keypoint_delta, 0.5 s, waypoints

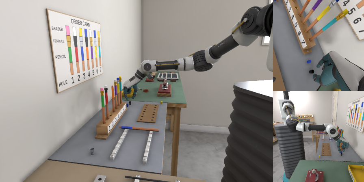R -44 326 1061, -6 98 20, -94 1 -33, 12, tips 15 28 125, 15 66 125, 6 44 74, -10 40 66, -22 39 60. Base. Camera 1254, 0 26 97, 100 1 0

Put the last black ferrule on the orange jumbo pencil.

R499525501496500498505500501t500506500i500496500m500500500r500500500l500500499 B500500500
